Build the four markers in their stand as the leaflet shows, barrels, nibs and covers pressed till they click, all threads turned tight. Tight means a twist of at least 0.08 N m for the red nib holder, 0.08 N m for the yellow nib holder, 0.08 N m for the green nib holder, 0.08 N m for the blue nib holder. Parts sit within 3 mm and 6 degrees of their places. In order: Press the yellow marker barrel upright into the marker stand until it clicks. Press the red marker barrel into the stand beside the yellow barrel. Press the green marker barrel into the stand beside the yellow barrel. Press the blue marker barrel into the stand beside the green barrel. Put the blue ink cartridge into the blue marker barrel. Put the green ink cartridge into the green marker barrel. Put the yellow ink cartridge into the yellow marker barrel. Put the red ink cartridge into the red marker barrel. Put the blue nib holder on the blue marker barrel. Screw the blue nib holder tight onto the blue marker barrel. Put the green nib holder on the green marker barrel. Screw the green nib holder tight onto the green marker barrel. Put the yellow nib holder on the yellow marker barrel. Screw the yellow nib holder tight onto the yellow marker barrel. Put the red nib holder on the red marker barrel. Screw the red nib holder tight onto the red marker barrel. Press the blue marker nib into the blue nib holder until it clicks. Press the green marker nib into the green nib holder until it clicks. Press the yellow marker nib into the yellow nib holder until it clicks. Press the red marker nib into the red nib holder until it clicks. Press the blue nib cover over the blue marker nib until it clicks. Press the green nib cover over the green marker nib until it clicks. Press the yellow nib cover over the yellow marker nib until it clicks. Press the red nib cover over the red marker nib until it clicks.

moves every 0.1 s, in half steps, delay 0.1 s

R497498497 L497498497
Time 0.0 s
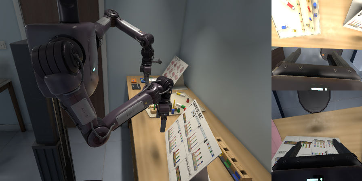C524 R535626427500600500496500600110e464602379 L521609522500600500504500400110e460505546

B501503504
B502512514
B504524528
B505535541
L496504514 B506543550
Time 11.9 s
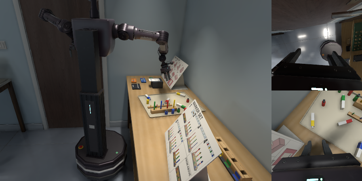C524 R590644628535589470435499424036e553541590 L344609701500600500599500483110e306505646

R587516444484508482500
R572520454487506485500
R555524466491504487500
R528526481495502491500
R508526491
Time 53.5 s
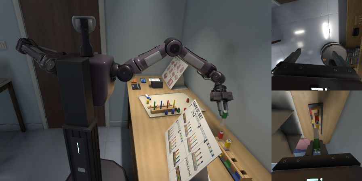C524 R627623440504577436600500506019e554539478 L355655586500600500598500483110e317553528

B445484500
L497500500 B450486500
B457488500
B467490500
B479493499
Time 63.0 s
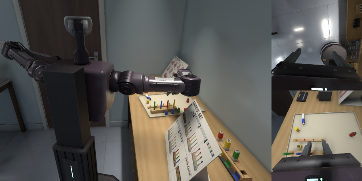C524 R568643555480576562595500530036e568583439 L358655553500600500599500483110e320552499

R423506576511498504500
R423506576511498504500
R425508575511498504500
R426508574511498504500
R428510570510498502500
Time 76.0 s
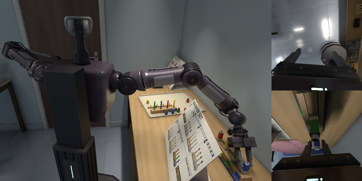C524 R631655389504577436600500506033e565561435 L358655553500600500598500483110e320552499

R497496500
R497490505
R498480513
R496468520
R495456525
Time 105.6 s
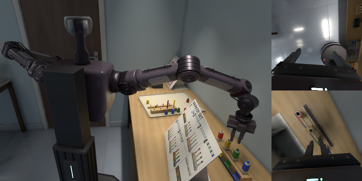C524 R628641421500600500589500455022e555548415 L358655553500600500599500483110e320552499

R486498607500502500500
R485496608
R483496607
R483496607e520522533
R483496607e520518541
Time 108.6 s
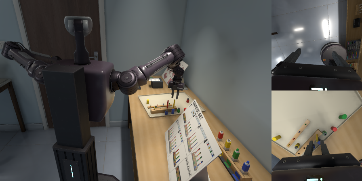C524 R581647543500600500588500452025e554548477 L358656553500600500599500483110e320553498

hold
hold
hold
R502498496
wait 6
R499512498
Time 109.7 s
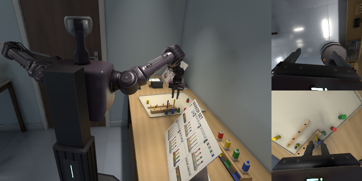C524 R581647543500600500588500452025e554548476 L358656553500600500599500483110e320553498

R499524498
R500522497
R500516497
hold
R497500497
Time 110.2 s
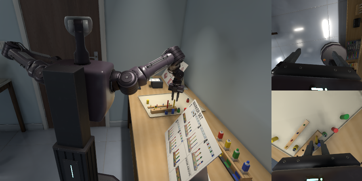C524 R581652543500600500588500452025e555550478 L358656553500600500599500483110e320553498

R497498497500500500475
hold
hold
hold
hold
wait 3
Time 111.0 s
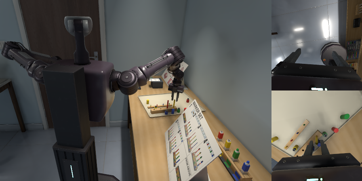C524 R581652543500600499588500452017e555550478 L358656553500600500599500483110e320553498

hold
hold
hold
R499488498
R499476498
R500460497
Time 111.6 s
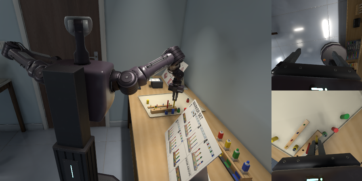C524 R581651543500600499588500452009e555550477 L358656553500600500599500483110e320553498

R500448494
R508444485
R519448470e503486476
R538460446
R553470426500498500500
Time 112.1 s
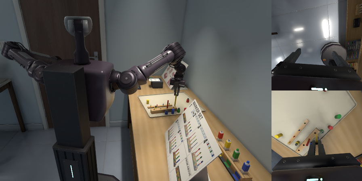C524 R583638540500600500588500452009e554544473 L358656553500600500599500483110e320553498

R562476415
R562478413
R564480411
R562480410
R559478410e502494459
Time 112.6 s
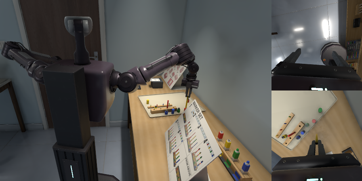C524 R600632518500600500588500453009e559543456 L358655553500600500599500483110e320553498

R558478408500498500500e496486464
R553478405e494486466
R547476402e496492464
R543478400
R538478399
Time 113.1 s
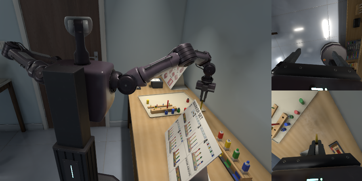C524 R616626490500600501589501454009e558541441 L358655553500600500599500483110e320553498

R532478396e484478469
R525478394499498498500
R521478392
R515478392
R513478392
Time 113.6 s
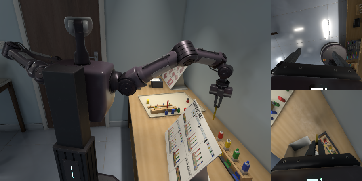C524 R624621464500600500589500455009e554537432 L358655553500600500599500483110e320553499

R513478392
R514480393
R512484400498498501500
R509494418
R508506438
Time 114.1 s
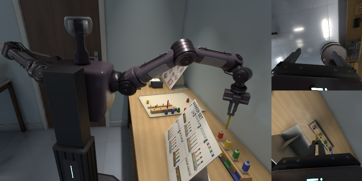C524 R628616432500600500590500456009e551535425 L358655553500600500599500483110e320553499

R503520466
R498526489
R499522498
R497514500
R497508500
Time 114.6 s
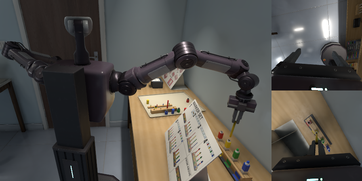C524 R629621426499600500590500456009e552537423 L358655553500600500599500483110e320553499

R497504500
R499502498
hold
hold
hold
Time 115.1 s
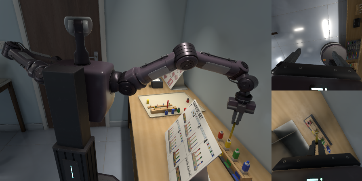C524 R629623427500600500590500456009e552538423 L358655553500600500599500483110e320553499

hold
R496498498
R494498500
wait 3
R497502497
R497508497
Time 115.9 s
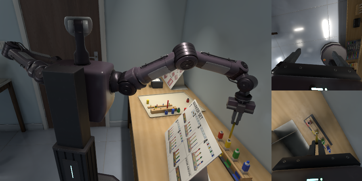C524 R629623427500600500590500456009e552538422 L358655553500600500599500483110e320553499

R497512497
R499514498
R499516498
R497516497
R496510498
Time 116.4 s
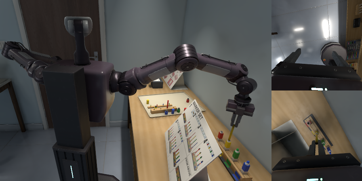C524 R629627426500600500590500456009e553540421 L358655553500600500599500483110e320553499

R497502500
hold
hold
R499508498
R499522498
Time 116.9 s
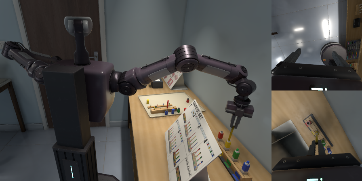C524 R629628427500600500590500456009e553540421 L358655553500600500599500483110e320553499

R497538497
R497548497
R499554498
R499554498
R497546500
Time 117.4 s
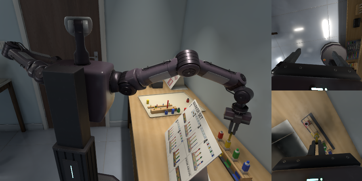C524 R629639426499600500590500455009e555545419 L358655553500600500599500483110e320553499

R496536498
R496522498e505518490
R499512498502500499513e503514492
hold
hold
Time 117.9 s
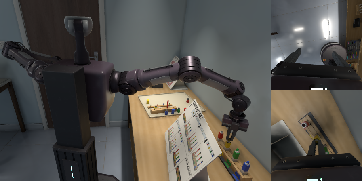C524 R629649426500600500590500456009e557550417 L358655553500600500599500483110e320552499

hold
hold
hold
hold
hold
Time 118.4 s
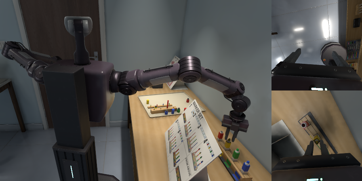C524 R629648427500600500590500456022e557550417 L358655553500600500599500483110e320552499

hold
R499488498
R497478503
R494468521
R489466546
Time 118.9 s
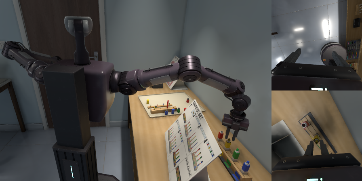C524 R629646427500600500590500456022e556548418 L358655553500600500599500483110e320552499

R486476573
R484486592500502500503
R483494604
R483496607
R480496606500500500500
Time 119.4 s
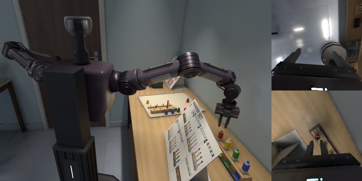C524 R626641448500600500589500455022e558547423 L358655553500600500599500483110e320552499

R479496605
R472496603
R467496602
R458496599e508504546
R451496597500502500500e505500546
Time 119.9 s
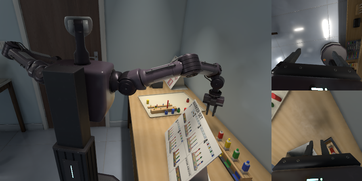C524 R619640480500600500589500454025e562550436 L358655553500600500599500483110e320553499

R443494593e504500541
R438496590e501498538
R431496583e498494538
R426494579
R422494578
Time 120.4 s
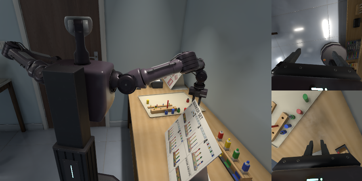C524 R603640506500600499589500454025e562549447 L358655553500600500599500483110e320552499

R419496575503502500500
R418496573
R419496572
R422496572
R425498569
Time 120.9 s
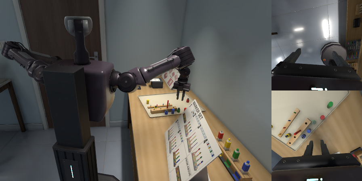C524 R581639527500600500588500453025e559545460 L358655553500600500599500483110e320552499

R433504560
R448512544
R473520523
R491526505500502500500
R500522497
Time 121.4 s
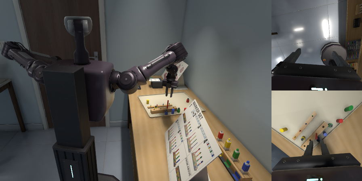C524 R568642539500600500588500453025e556544469 L358656554500600500599500483110e320553498

R502516496
R502510499
R500506497
R500502497
hold
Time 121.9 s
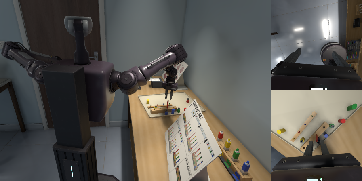C524 R568647539500600500588500452025e556546471 L358656553500600500599500483110e320553498

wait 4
R500498497
hold
R502500499
hold
R500498497
R500500497
R499510498
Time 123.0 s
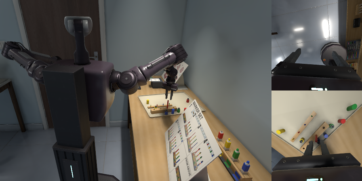C524 R568647539500600500588500452025e556546471 L358656553500600500599500483110e320553498

R499522498
R500522500
R500516500
R499506498
hold
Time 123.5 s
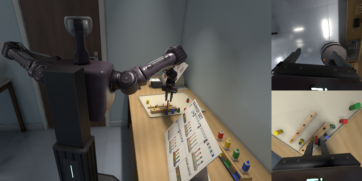C524 R568652540500600500588499452025e556548472 L358656553500600500599500483110e320553498

hold
R500500497501500502475
hold
hold
R499498498
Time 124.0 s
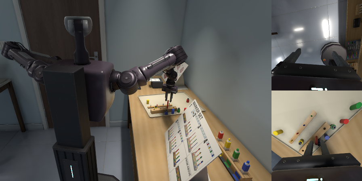C524 R568652540500600500588500452025e557548472 L358656553500600500599500483110e320553498

hold
hold
hold
hold
R500496497
R500488497
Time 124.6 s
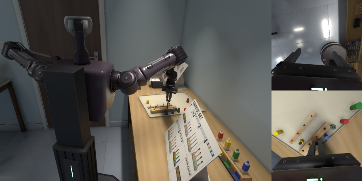C524 R568652540500600500588500452009e556548472 L358656553500600500599500483110e320553498

R499478498
R499462498
R500448494
R507444486
R516448473499504498500e502488475
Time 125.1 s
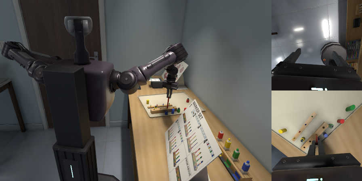C524 R569641539500600501588500452009e556544468 L358656553500600500599500483110e320553498

R532458449499508498500
R545468427500510500500
R553474415500512500500e511494433
R555476408498514501500e499482438
R554476409498514501500e493478440
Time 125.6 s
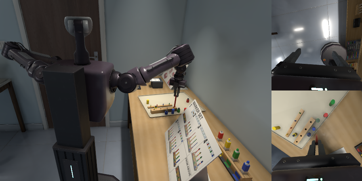C524 R581632520500600500583500444009e559542450 L358655553500600500598500483110e320553498

R555476411499512498500e487472445
R557476409499512498500e485476449
R555476408499514498500e487486451
R555478408500514500500
R557476409500514500500
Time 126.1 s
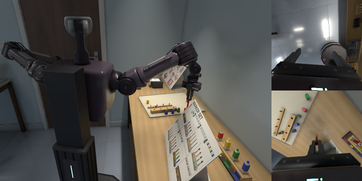C524 R595627498500600500576500435009e556538437 L358656553500600500599500483110e320553499

R557476409499514498500
R554476409499512498500
R554476409498512501500
R555476411498514501500
R555478411499514498500
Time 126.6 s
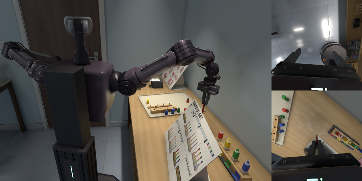C524 R612620470499600500566501425009e552535427 L358655553500600500599500483110e320553499

R555478411499514498500
R554478412500512500500
R550482417500512500500
R539494432499510498500
R528508453499506498500
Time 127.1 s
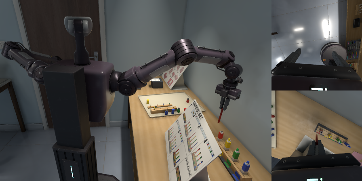C524 R626616448500600500556500417009e552535428 L358655553500600500599500483110e320553499

R513520475
R502524493
R497520500
R496514498
R496510498
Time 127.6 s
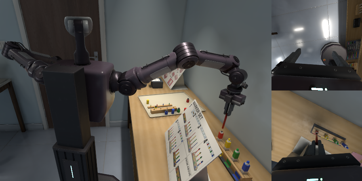C524 R628622445500600500556500417009e554538427 L358655553500600500599500483110e320553499

hold
R499500498
hold
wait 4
R496498498
hold
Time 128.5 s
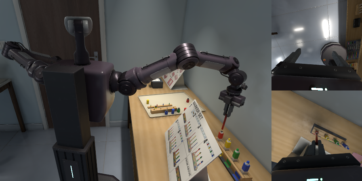C524 R628623445500600500556500417009e554539427 L358655553500600500599500483110e320553499

hold
hold
R497502497
R500508497
R499512498
R499514498
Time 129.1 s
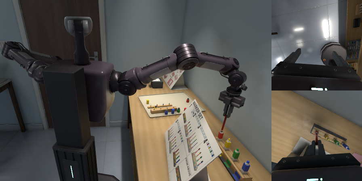C524 R628624445500600500556500417009e555539427 L358655553500600500599500483110e320553499

R499516498
R496516498
R496510498
hold
hold
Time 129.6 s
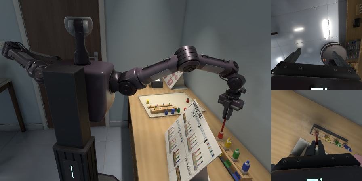C524 R628628445500600500556500417009e555541425 L358655553500600500599500483110e320553499

hold
R499508498
R499522498
R499538498
R499548498
R497554497
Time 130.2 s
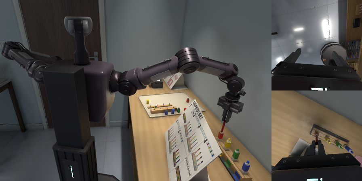C524 R628634445500600500556500417009e557545425 L358655553500600500599500483110e320553499

R496554498
R497546500
R497536500
R499522498
R497512497500502500513
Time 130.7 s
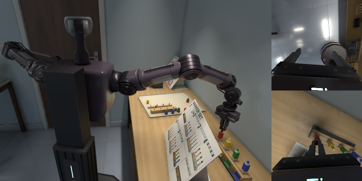C524 R628647445500600500556500417009e559550424 L358655553500600500599500483110e320553499

R497504497
hold
hold
hold
hold
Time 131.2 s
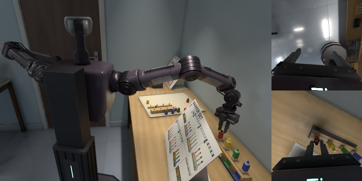C524 R628649445500600500555500416022e560551424 L358655553500600500599500483110e320553499

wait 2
R499488498
R498476501
R498462513502504499500
R497454527500512500500
R497462552500522500500
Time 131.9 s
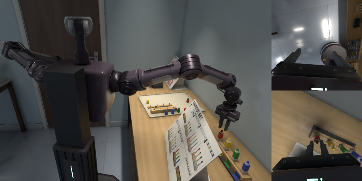C524 R628643447500600500553500415022e559548425 L358655553500600500599500483110e320553499

R498480578500532500516
R500496595500538500500
R496508600500542500500
R485514600500546500500e514514559
R472514600500550500500e506502556
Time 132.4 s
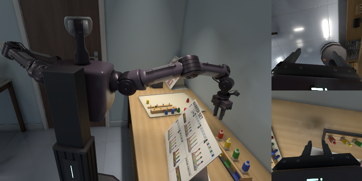C524 R628640471500600500521500402038e563553438 L358655553500600500599500483110e320553499

R455514599502552499500
R445516592502554499500
R434514583502554499500e503506521
R423516574500554500500e499498514
R414514569501554502500e501504507
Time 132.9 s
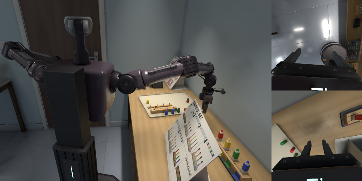C524 R616645494500600499476500403038e564555444 L358655553500600500599500483110e320553499

R410516561501552502500
R408516555500552500500
R406516554500552500500
R406514554503552500500
R405514555503552500500
